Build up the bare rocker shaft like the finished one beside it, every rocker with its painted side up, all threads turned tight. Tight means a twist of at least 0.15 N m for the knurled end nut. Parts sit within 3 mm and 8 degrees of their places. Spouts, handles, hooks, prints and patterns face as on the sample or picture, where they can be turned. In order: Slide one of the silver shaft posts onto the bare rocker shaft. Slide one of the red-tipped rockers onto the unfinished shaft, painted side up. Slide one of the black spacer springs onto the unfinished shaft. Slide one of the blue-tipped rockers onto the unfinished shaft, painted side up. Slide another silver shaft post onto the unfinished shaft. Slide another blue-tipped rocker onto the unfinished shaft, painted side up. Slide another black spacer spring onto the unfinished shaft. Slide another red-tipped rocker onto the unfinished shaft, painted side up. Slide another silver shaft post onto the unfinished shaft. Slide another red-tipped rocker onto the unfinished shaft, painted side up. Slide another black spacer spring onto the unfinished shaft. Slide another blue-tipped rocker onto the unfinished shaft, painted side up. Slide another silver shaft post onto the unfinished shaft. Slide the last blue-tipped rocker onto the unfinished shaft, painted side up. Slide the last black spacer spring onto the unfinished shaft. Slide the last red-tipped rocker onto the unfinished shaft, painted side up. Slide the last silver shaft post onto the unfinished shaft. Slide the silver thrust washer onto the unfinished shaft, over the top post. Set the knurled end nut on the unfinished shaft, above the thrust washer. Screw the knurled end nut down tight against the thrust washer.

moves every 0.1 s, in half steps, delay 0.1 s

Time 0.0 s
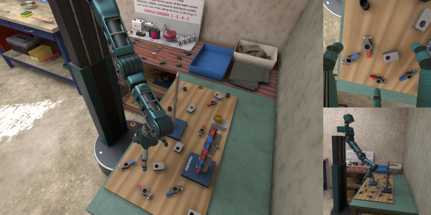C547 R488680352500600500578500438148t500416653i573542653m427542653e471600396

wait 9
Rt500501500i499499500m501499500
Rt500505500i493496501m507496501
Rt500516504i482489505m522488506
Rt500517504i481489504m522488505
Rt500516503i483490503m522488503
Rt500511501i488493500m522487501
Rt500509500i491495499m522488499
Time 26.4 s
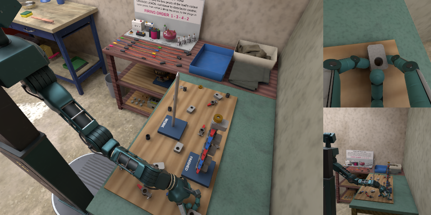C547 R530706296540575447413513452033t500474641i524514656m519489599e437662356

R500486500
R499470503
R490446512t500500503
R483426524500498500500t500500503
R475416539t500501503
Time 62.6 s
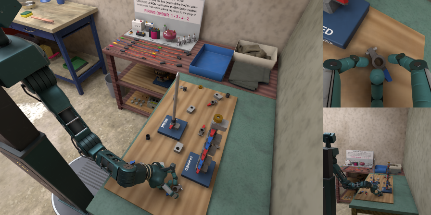C547 R514706319563573475454509412039t500472644i530517652m519489599e420680360

Rt500504500i496498501
Ri496498501
Ri496498501
Ri496498501
Ri496498501
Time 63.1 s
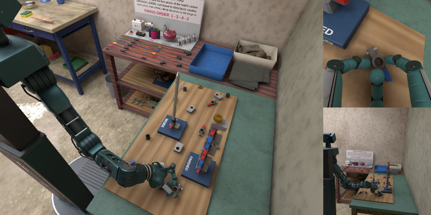C547 R514706319563573475454509412032t500477644i524514654m519489599e420680360

Ri495497500
Ri495497500
Ri495497500
Ri495497500
Rt500502498i494497499
R500498500
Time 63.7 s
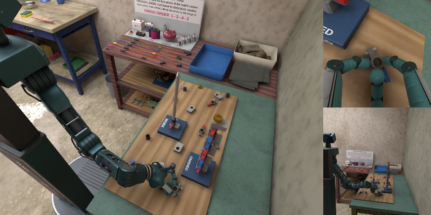C547 R514706319563573475454509412028t500476644i520511655m519489599e420680360

R501486502
R500468504500504500500t500503498
R501440520500510500500t500504498
R502420535502516499500
R503408550500520500500
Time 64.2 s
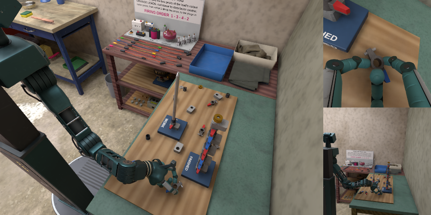C547 R514699321562573473451509413027t500477643i518511656m519489599e421680361

R504406556500520500500
R507406562500518500500
R507408562500516500500
R507408562500516500500
R507408562500516500500
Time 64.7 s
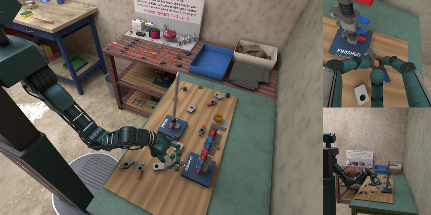C547 R516674336557573463437509423027t500477642i519511656m519489599e429678368

R507408563500516500500
R508408565500516500500
R508408565500514500500
R508408565500512500500
R507410566500512500500
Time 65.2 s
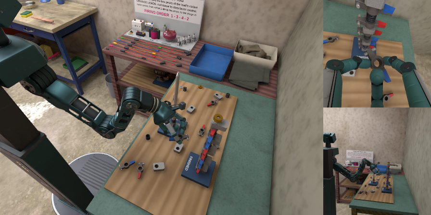C547 R518650352551573455426510433027t500478642i519511656m519489599e444666376

R507410566500512500500
R506412569500512500500
R505414572499512498500
R503418572499512498500
R500418576500510500500
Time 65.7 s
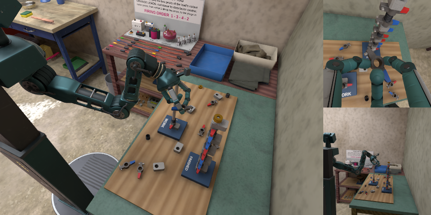C547 R520626371545573449419510442027t500478642i519511656m519489599e457647391

R497422582500508500500
R492430587500506500500
R486444592500504500500
R480458598499504498500
R472482595499502498500
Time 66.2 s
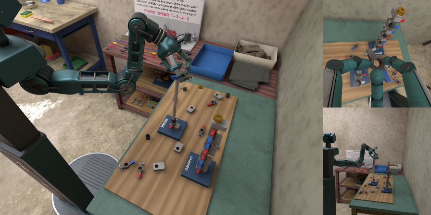C547 R519607393541574446415510448027t500478642i519511656m519489599e461629411

R466502587
R471514562500498500500
R481514537
R489510514
hold
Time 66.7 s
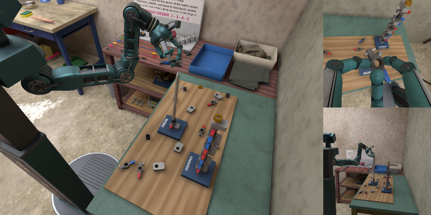C547 R512606413542573446415510448027t500478642i519511656m519489599e456629428

hold
R500498500
R502498499
R507498487
R513500473498500501500
R519502463
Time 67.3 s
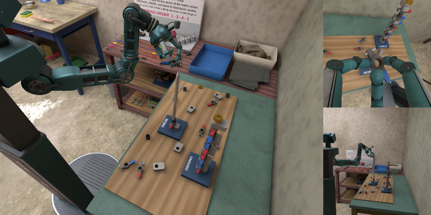C547 R512607412542573446415510448027t500478642i519511656m519489599e456630427

R520506461496500502500
R514514470
R508520485496500502500
R502526495
R500532500500498500500
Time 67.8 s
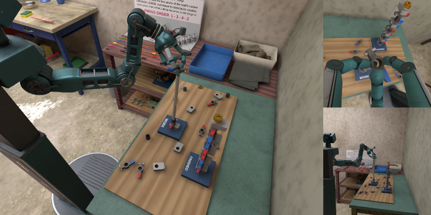C547 R516610404540572444415507448027t500478642i519511656m519489599e458632421

R500542500500492500500
R499552498500484500500
R496562497500476500500
R496568496500468500500
R497572495500462500500
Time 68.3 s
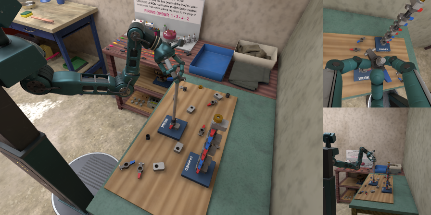C547 R516622404546572449421507439027t500478642i519511656m519489599e455645417

R496572493501462502500
R496572493501462502500
R499572494500462500500
R499574494500462500500
R499572494503464501500
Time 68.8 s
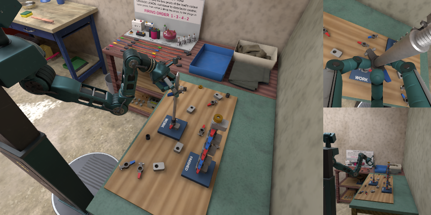C547 R516642403561572468447507415027t500478642i519511656m519489599e448663404

R499570494503464501500
R500570496500462500500
R500572496500462500500
R502572495500462500500
R502572495500462500500
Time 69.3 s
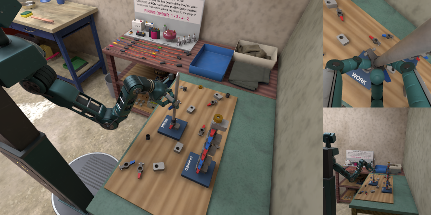C547 R516662402569572491479507402027t500478642i519511656m519489599e437677392

R502572495500462500500
R502570495501466502500t500499502
R500562496501470502500
R501546497500480500500t500500501
R500528500t500502498
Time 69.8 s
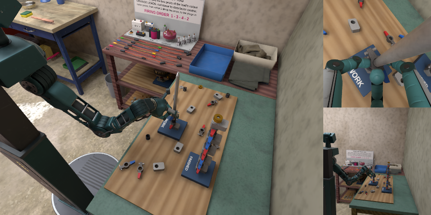C547 R517681401567573514512507401028t500476644i518511656m519489599e430682386

R500514500500498500500t500503498
Rt500503498
R500500500
hold
Rt500494501i505503500
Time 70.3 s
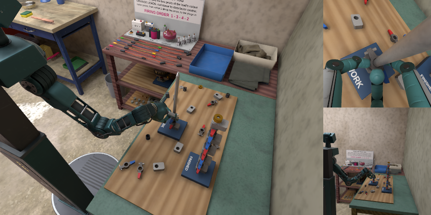C547 R517684401567572516516507402027t500476643i518510655m519489599e429683385

Rt500490502i504502499
Ri504502499
Ri504502499
Rt500501500i504502499
Ri504502499
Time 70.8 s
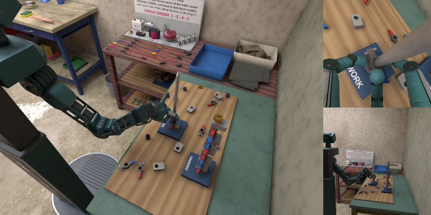C547 R517684401567572516516507402037t500467645i522513654m519489599e429683386

Ri504502499
Rt500501500i504502499
Rt500501500i505503499
Ri505503499
Ri506503500
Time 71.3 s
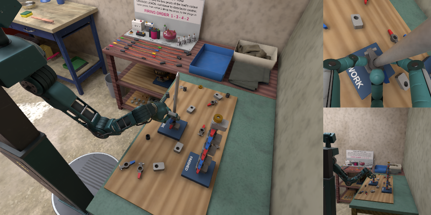C547 R517684401567572516516507402039t500469645i528516653m519489599e429683386

Ri507504500
Ri507504500
R500498500t500498502i507504500
R497486499500498500500
R492472493
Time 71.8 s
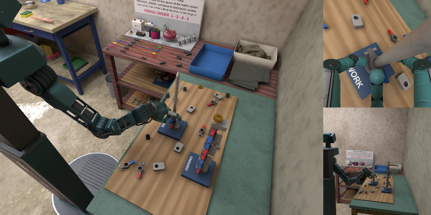C547 R517684401567572516516507402046t500469645i537521653m519489599e429683386

R471466470501500502500
R453468443504500503500
R459488420504500503500
R476514404504500503500t500501500
R500538403503502505500
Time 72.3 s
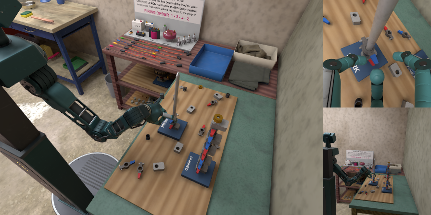C547 R509678391566573518517509402049t500468647i540523653m519489599e428682379

R521550409503502505500t500501499
R531556419504502503500
R530558431504502503500
R522546451
R513528469
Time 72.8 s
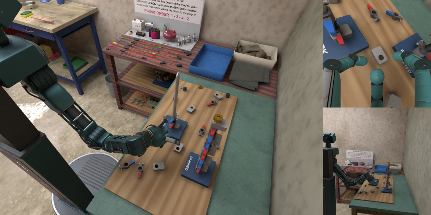C547 R513691367564574520515514402049t500469646i540523653m519489599e427679368

R504512487498502501500
R501504497
R501500502500502500500
hold
R501500502
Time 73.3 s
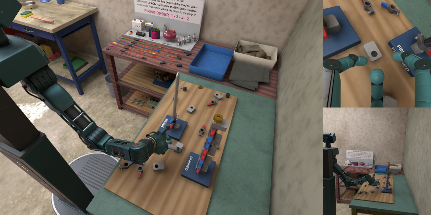C547 R515695363564575519514514402049t500469646i540523653m519489599e428678366

R505506506
R511512512
R518524518
R522534522
R520536517
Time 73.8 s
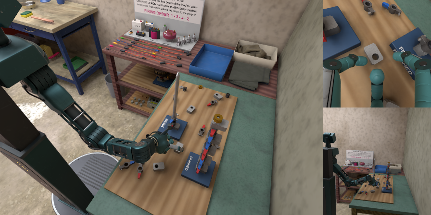C547 R517698365564575519514514402049t500469646i540523653m519489599e428678368

R511532508
R504526503
R502520499
R500510500
hold
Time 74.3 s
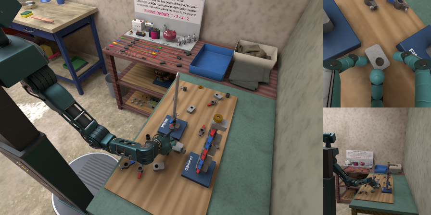C547 R520706368564575519514514402049t500469646i540523653m519489599e429679369

R500500500
hold
Rt500506499i491495500
Ri494496503
Ri494496503
Rt500503498i493496502
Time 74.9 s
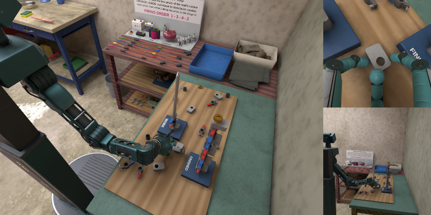C547 R520706368564575519514514402041t500474645i534520654m519489599e429679369

Rt500501499i491495500
Rt500500501i490494500
Rt500500499i490494499
Rt500502497i490494499
Rt500501497i489494498
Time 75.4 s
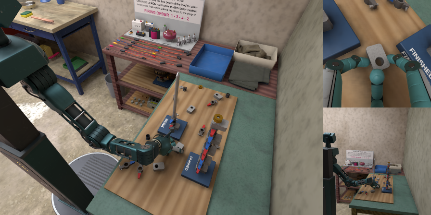C547 R520706368564575519514514402035t500474645i526515656m519489599e429679369

Rt500502497i488493497
Rt500505497i488493497
Rt500508496
hold
R500500500
R500488500500502500500
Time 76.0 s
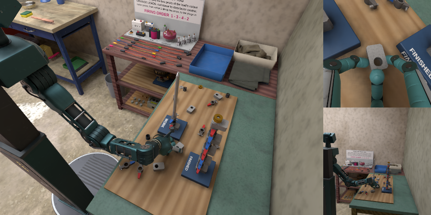C547 R520706368564575519514513402033t500473643i523513656m519489599e429679369

R500470500500504500500
R500440500500514500500t500502502
R500416500500524500500t500504502
R500400500500532500500t500507501
R502394499500534500500t500511497
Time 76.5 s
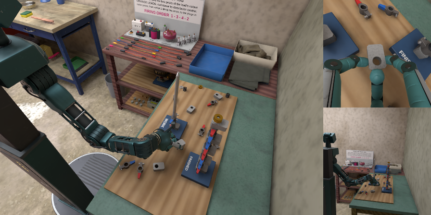C547 R520694367565575513504513401032t500472645i521512656m519489599e429679370

R504392503502534499500t500512495
R504392503502536499500t500509495
R504392504500536500500
R505392509500536500500
R505394513500536500500
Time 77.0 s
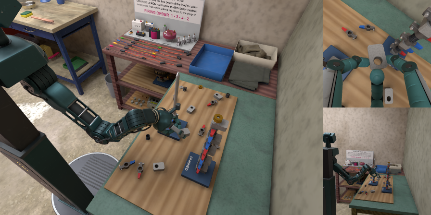C547 R521665367566575491471514405032t500475645i523514657m519489599e436673372

R506392517499536498500
R505394524499536498500
R504396529500536500500
R501398538500534500500
R501402547500534500500
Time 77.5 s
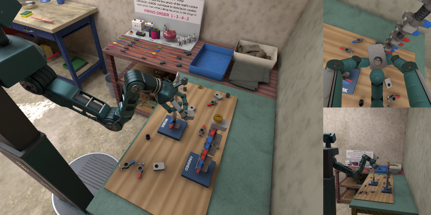C547 R522637372559575470442514420032t500475645i523514657m519489599e451656381

R498408557498532501500
R492414564497532499500
R491424570499528498500
R488436569500524500500
R489454553500518500500
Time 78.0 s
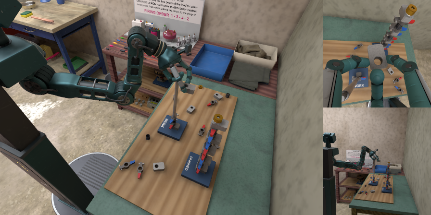C547 R521613387548575454421514440032t500475645i523514657m519489599e461635402

R492474533499512498500
R498490514
R500496504
hold
hold
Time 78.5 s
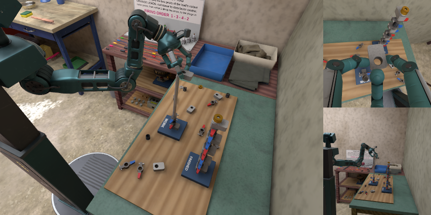C547 R520606395543575449416514448032t500475645i523514657m519489599e461629412

R493500513
R488500529499500498500
R484502539501500497500
R482506540500500496500
R486514530500500496500
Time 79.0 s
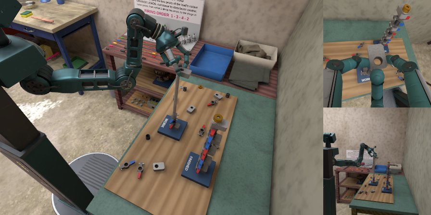C547 R518607400544574450416515448032t500475645i523514657m519489599e460630416

R491522518501500497500
R497528508
R500534500
R499544498
R500560500
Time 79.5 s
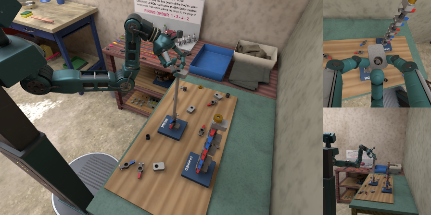C547 R516613405546573450416517448032t500475645i523514657m519489599e457637420

R500582500
R499600498
R499610498
R500612500500498500500
R499612498
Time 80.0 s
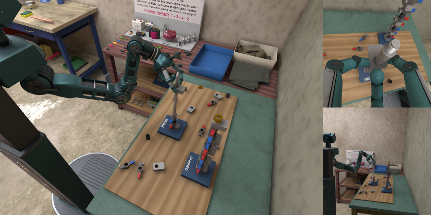C547 R516636405546573450416517448032t500475645i523513657m519489599e449657417

R499610498
R500612500
R500608500500498500500
R499596498t500499500
R499578498t500500498
